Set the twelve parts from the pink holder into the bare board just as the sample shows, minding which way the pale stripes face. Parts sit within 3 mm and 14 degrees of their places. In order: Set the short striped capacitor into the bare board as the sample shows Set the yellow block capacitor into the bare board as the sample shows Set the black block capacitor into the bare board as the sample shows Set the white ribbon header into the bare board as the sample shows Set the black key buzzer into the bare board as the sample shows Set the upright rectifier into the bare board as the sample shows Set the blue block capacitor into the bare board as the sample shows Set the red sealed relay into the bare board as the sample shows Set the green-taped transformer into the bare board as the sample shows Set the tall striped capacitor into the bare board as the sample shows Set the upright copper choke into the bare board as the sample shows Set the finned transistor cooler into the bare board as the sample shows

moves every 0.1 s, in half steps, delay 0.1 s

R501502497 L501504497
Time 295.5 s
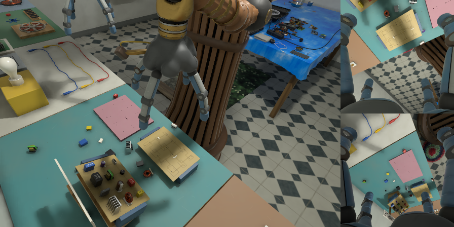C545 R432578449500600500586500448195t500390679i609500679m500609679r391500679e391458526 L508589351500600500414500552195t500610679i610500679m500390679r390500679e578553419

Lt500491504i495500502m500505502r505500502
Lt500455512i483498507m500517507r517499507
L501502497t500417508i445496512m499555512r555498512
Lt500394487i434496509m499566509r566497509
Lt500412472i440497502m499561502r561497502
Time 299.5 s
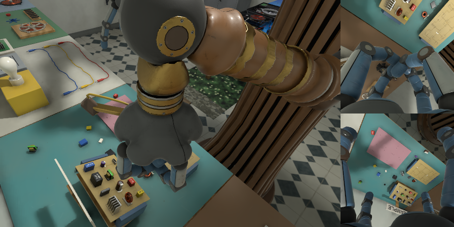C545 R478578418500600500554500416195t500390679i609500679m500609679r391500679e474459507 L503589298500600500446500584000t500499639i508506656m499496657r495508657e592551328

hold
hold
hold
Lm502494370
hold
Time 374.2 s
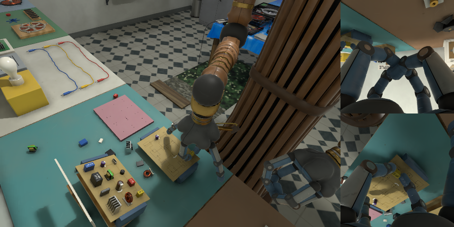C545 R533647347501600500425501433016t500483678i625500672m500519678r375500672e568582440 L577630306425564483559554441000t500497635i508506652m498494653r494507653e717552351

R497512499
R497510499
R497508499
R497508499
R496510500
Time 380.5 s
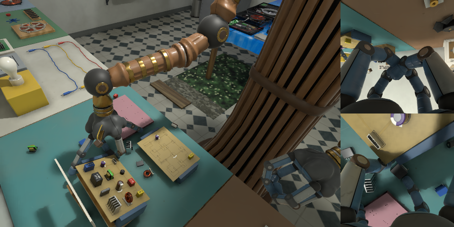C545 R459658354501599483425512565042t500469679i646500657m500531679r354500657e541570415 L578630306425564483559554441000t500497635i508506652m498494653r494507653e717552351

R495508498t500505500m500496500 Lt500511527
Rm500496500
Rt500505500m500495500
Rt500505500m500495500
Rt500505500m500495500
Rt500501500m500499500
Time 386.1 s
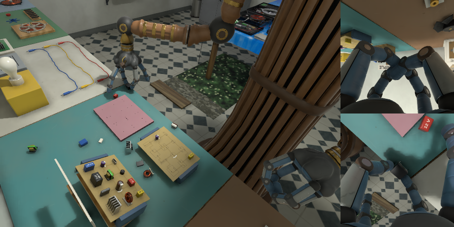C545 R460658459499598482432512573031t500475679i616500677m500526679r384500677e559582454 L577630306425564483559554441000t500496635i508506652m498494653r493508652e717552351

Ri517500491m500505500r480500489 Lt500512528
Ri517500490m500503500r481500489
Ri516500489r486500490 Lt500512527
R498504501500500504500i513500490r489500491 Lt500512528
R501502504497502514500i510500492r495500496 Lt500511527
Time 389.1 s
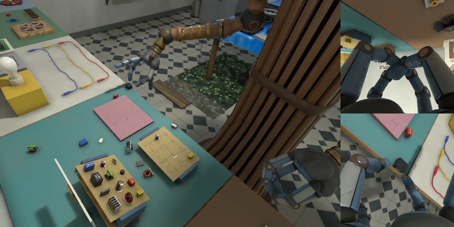C545 R467655462444566450433500574043t500468679i645500658m500531678r357500660e599577483 L577630306425564483559554441000t500497634i508506652m498494653r493507652e717552351

R496520506474500527500
R495522504469500531500 Lt500512527
R493520505470500533500
R491520504471500535500 Lt500512528
R491520504474500532500
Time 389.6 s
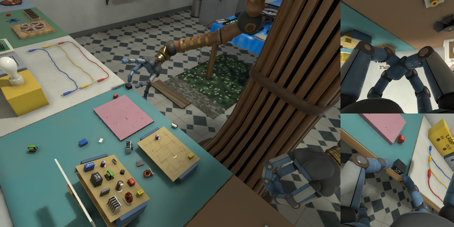C545 R466658463432536436432501573043t500468679i645500658m500531678r357500660e594580477 L577630306425564483559554441000t500496635i508506652m498494653r493508652e717552351

R489518500476500527500
R484516491485498517500
R477514485494498507500
R483512489 Lt500512528
R493510498500500500500
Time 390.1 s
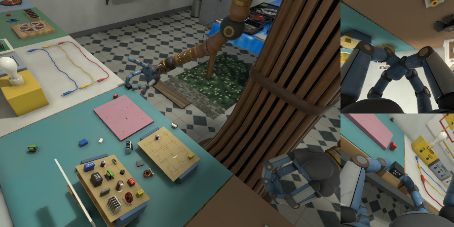C545 R463661461427509432432500573043t500468679i645500658m500531678r357500660e573583466 L577630306425564483560554441000t500497634i508506652m498494653r493507652e717552351

R497508503 Lt500512527
Lt500512528
Lt500512527
Lt500512528
Lt500512527
R497508503 Lt500512528
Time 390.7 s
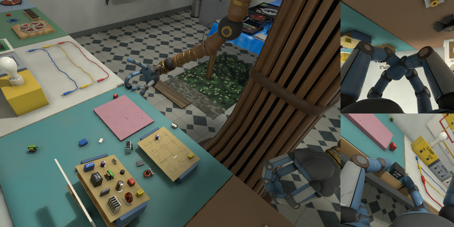C545 R462661460427509432432500573043t500468679i645500658m500531678r357500660e571583465 L577630306425564483559554441000t500497634i508506652m498494653r493507652e717552351

Lt500512527
R496508501 Lt500512528
Lt500512527
Lt500512528
Rt500505500m500496500r497500497 Lt500512527
hold
Rt500505500m500496500 Lt500512528
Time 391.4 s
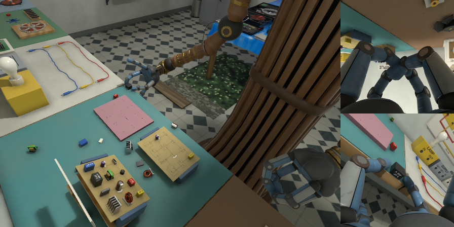C545 R462661460427509432432500573041t500470679i645500658m500531679r357500660e571583465 L577630306425564483559554441000t500496635i508506652m498494653r493507652e717552351

Rt500505500m500496500
Rt500505500m500496500
Rt500505500m500496500
Rt500501500m499500500
Rt500503498i499500501m500495497r497500497 Lt500512528
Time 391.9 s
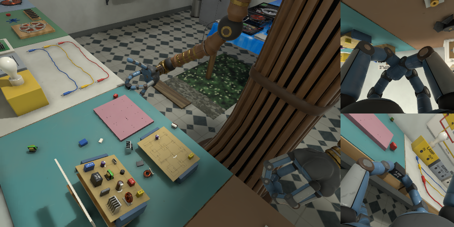C545 R462661460427509432432500573029t500477679i645500658m500526679r358500661e571583465 L577630306425564483559554441000t500497634i508506652m498494652r493507652e717552351

Rt500505497i494500505m500490495r501500500
Rt500507496i492500506m500488494r505500504 Lt500512527
Rt500507496i492500506r507500505 Lt500512528
Ri492500506r505500504 Lt500512527
Ri492500505r503500502 Lt500512528
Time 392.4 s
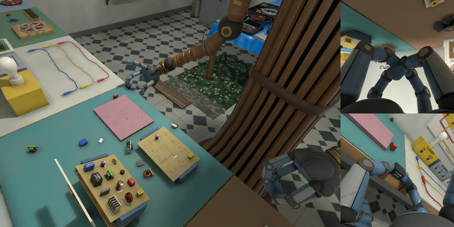C545 R462661460427509432432500573026t500478678i637500664m500524678r368500669e571583465 L577630306425564483559554441000t500497634i508506652m498494652r493507652e717552351

Ri492500505 Lt500512527
Ri492500505r501500500 Lt500512528
R495502504i492500505r503500502 Lt500512527
R497494503i492500504r505500503 Lt500512528
R498484501505500496500i492500504r505500503
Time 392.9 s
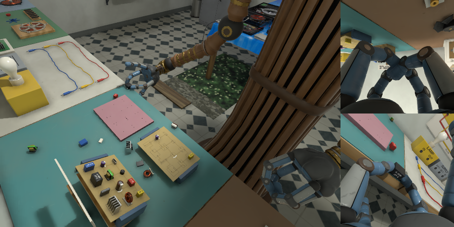C545 R462660460427509432432500573026t500478678i625500672m500524678r371500671e571583465 L577630306425564483559554441000t500497634i508506652m498494652r493507652e717552351

R499474496509500490500i493500504 Lt500512528
R501470487515502483500e618482561
R503472480521502477500i497500502r503500501e619474567
R502472478523500472500
R499474477527500470500r503500501
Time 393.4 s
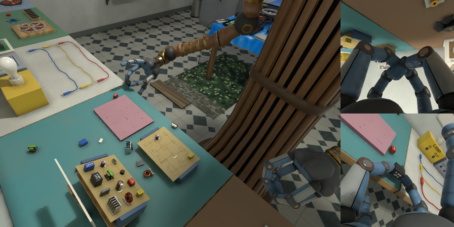C545 R463653458430530435432501574026t500478678i616500677m500524678r378500674e592580476 L577630306425564483559554441000t500496635i508506652m498494652r493507652e717552351

R498476477528500472500r504500502
R498478477527498475500r505500502
R498482477525498475500e532476554
R498482473527498476500e520482541 Lt500512528
R498484468530496478500e512490521
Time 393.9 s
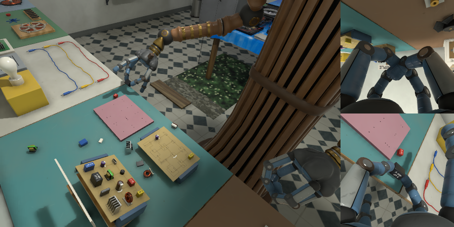C545 R464648451443562446431499573026t500478678i616500677m500524678r383500677e599575490 L577630306425564483559554441000t500497634i508506652m498494652r493507652e717552351

R498484462532492477500
R498488458535490474500
R496490450537486473500
R496490446538484472500
R498492441538480472500
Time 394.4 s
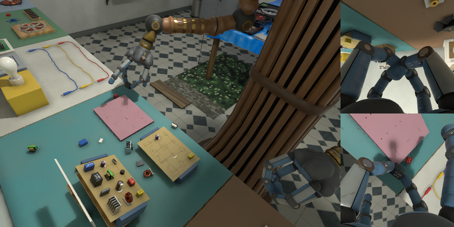C545 R465643440464587466424493564026t500478678i616500677m500524678r384500677e589579484 L577630306425564483559554441000t500497634i508506652m498494652r493507652e717552351

R501494435538474472500
R503496426538464472500
R509496413538450472500
R516496408532438477500
R522500412522430485500
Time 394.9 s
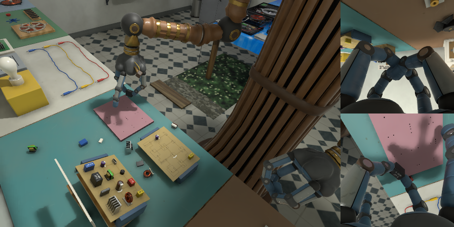C545 R468641421492599493405495531026t500478678i616500677m500524678r384500677e568583460 L577630306425564483560554441000t500497634i508506652m498494652r493507652e717552351

R524504420512426493500
R527504427506426498500
R530504433500426500500
R528506433498426501500
R528506433499426503500 Lt500513528
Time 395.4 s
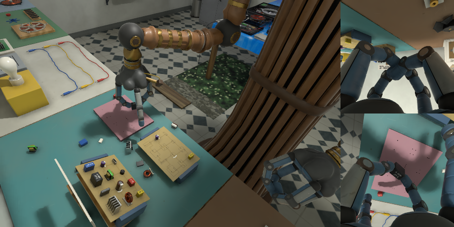C545 R477640400498600499408497461026t500478678i616500677m500524678r384500677e564583449 L578630306425564483559554441000t500496635i508506651m498494652r493508652e717552351

R527506432501426502500 Lt500513528
R528504433501426502500
R528504433499426503500 Lt500512528
R528506433499428503500
R526506434501428504500
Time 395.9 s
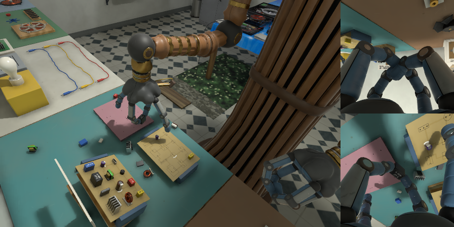C545 R486640381497600497458496409026t500478678i616500677m500524678r384500677e564583446 L577630306425564483559554441000t500497634i508506651m498494652r493507652e717552351

R526506434501426504500
R528506433500426504500
R528506433500428504500
R528508435502428506500
R525508439502432506500
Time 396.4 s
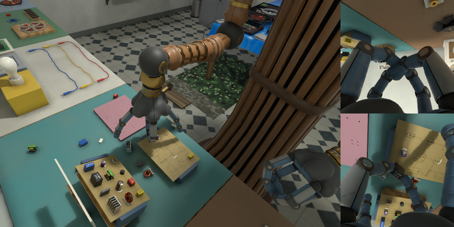C545 R495641363495600495528497404026t500478678i616500677m500524678r384500677e564582440 L577630306425564483559554441000t500497634i508506651m498494652r493507652e717552351

R520512447501442504500
R514518460501456502500
R508528476501474502500
R502528489501488502500
R497518497498496501500
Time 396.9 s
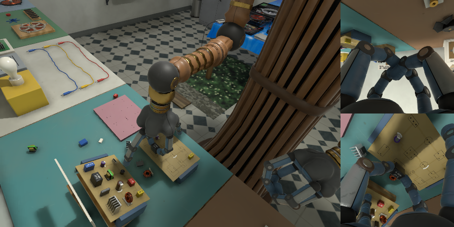C545 R500645352494600495566501425026t500478678i616500677m500524678r384500677e563581435 L577630306425564483559554441000t500497634i508506651m498494652r493507652e717552351

R496506500
Lt500512528
R496504500500500500500
R496506500502500499500
R494508500
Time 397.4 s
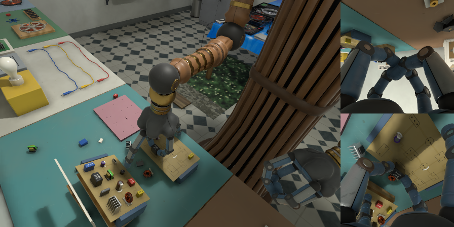C545 R500646352493600494567500426026t500478678i616500677m500524678r384500677e564581435 L577630306425564483559554441000t500496635i508506651m498494652r493507652e717552351

R494510500502500499500
R496510500 Lt500512528
R496508500
R496508500
R496510500
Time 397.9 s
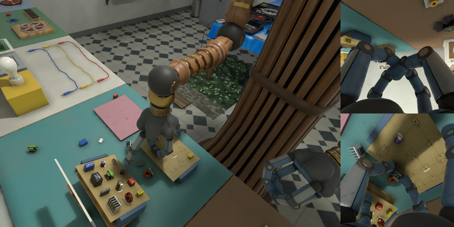C545 R500647352494600496567501426026t500478678i616500677m500524678r384500677e563581434 L577630306425564483559554441000t500497634i508506651m498494652r493507652e717552351

R495512498
R497512499
hold
R496510500
Rm501490496r501500500
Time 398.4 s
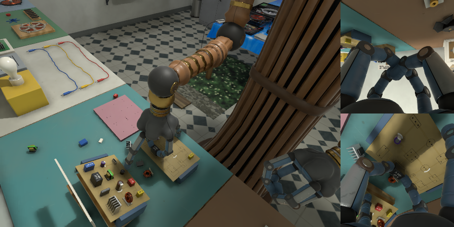C545 R500647352494600495567501426026t500478678i616500677m500523677r384500677e563581434 L578630306425564483559554441000t500497634i508506651m498494652r493507652e717552351

hold
R497508499
R497502499
R496500501
hold
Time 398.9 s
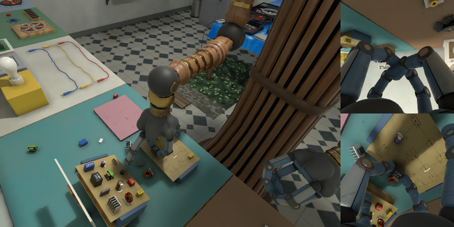C545 R500647351494600495567501426026t500478678i616500677m501524678r385500677e563581434 L577630306425564483559554441000t500496634i508506651m498494652r493507652e717552351

hold
R497504499 Lt500513528
Lt500513528
Lt500513528
hold
R495506498498500501500 Lt500512528
R495506498496502500500
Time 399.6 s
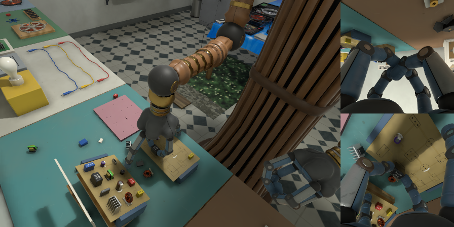C545 R500647352494600495567501426026t500478678i616500677m501524678r385500677e563581434 L577630306425564483559554441000t500497634i508506651m498494652r493507652e717552351

R496508500
hold
R496510500
R496512500
R496510500
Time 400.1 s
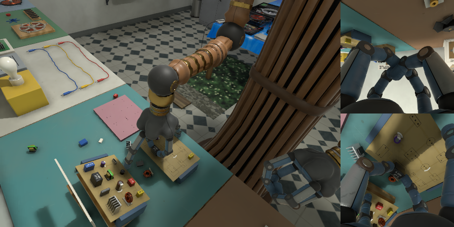C545 R500647351494600494566499425026t500478678i616500677m501524678r385500677e563581435 L577630306425564483559554441000t500497634i508506651m498494652r493507652e717552351

hold
R496506500
Rm499489495
Rt500506498m499491496
Rt500502499m500497498
Rt500500499m501500500 Lt500512528
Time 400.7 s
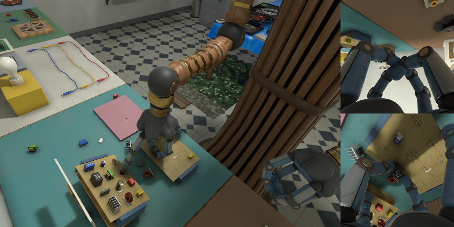C545 R500648351494600494566499425026t500478678i616500677m500524678r385500677e563581435 L577630306425564483559554441000t500497634i508506651m498494652r493507652e717552351

Rt500499499m501501500
Rt500498500m500502500
Rt500498500m500502500
Rt500497500i502500499m500502500r498500499 Lt500513528
Ri513500493r487500494 Lt500513528
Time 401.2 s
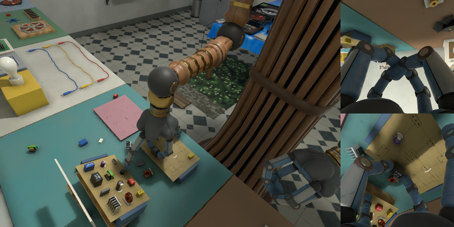C545 R500648351494600494566499425031t500475678i616500677m501526678r385500677e563581435 L577630306425564483559554441000t500496635i508506651m498494652r493508652e717552351

R496502500t500498500i519500490m499502500r480500489
R496490500i522500486 Lt500512528
R495472498i513500491r485500490
R494468496t500499501i505500496r483500488
R496478500i508500493
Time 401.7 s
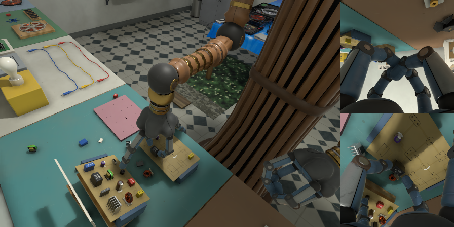C545 R500645351494600494566499425036t500472678i638500665m500528678r367500667e563581435 L577630306425564483559554441000t500497634i508506651m498494652r493507652e717552351

R496490500i505500496r493500495
Ri505500496r496500497
R496504500
Ri502500498
Ri502500498
hold
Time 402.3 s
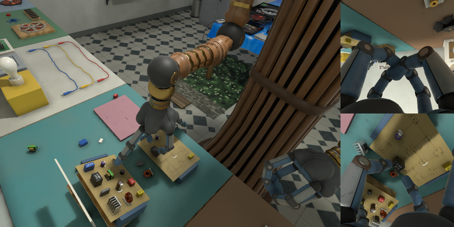C545 R500641351494600494566499425038t500471679i644500660m500529678r354500658e563581435 L577630306425564483559554441000t500497634i508506651m498494652r493507652e717552351

Ri503500497
R495504498
Lt500512528
hold
Ri504500496
hold
R489502511501502497500 Lt500513528
R473494534505504491500e512504521 Lt500513528
R454490559509508486500
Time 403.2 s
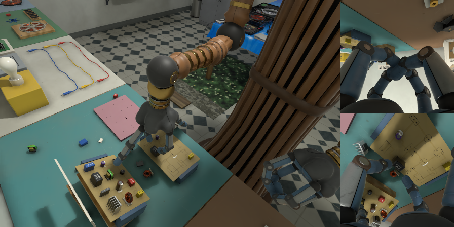C545 R499640352494600494566499425038t500471679i643500660m500529678r354500658e563581434 L577630306425564483559554441000t500496634i508506651m498494652r493508651e717552351

R438492578514510482500 Lt500512528
R428500595517512478500
R428512595519512477500
R432524589518512480500
R443536574517510483500
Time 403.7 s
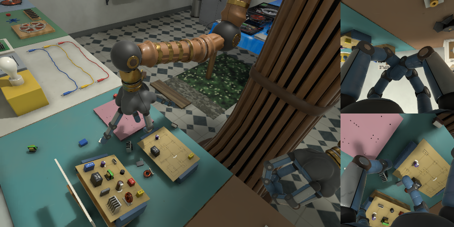C545 R484639375512599506558498419038t500471679i643500660m500529678r354500658e555578428 L577630306425564483559554441000t500497634i508506651m498494652r493508652e717552351

R457544555512508487500
R474544532508504493500
R484536515
R491522506503500501500
hold
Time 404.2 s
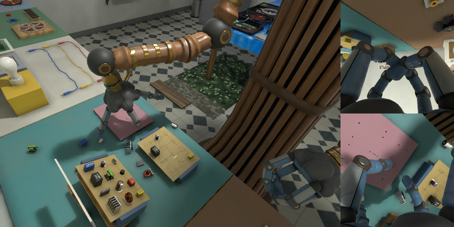C545 R475648388524596514553499415038t500471679i643500660m500529678r354500658e546574423 L577630306425564483559554441000t500497634i508506651m498494652r493508652e717552351

hold
R495524498
R494540496
R494536496 Lt500512528
R493524498501502502500
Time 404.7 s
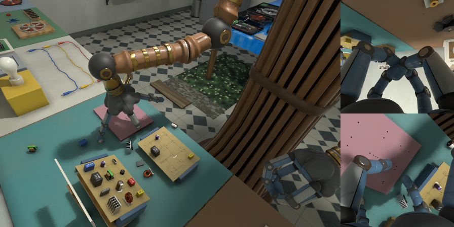C545 R475652388523596515554500416038t500471679i643500660m500529678r354500658e546574423 L578630306425564483559554441000t500497634i508506651m498494652r493508652e717552351

R494518500 Lt500512528
R497514497
R493512483r501500500 Lt500513528
R489512468r500501500
R487510460 Lt500512528
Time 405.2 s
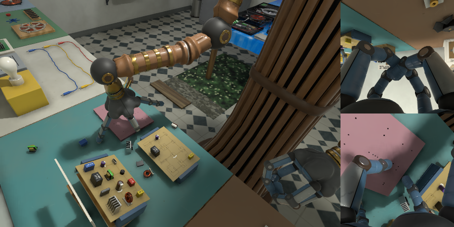C545 R475655386521597514553501415038t500471679i643500660m500529678r353499657e545574422 L578630306425564483559554441000t500497634i508506651m498494652r493508651e717552351

R489510461r501501501
R489508468r502501502
R492508475
R494508485r503501502
Rr504500503
